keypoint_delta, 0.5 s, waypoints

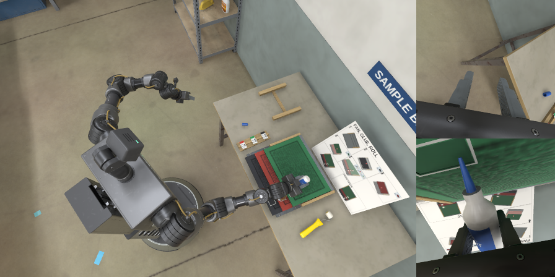R 484 1303 283, 85 41 34, -38 2 93, 36. L -150 1286 803, 49 82 29, 86 -41 -30, 40. Base. Camera 2161, -3 92 38, 100 3 0

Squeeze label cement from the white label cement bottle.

R508503479486501534513500468 L500500500 B500500500
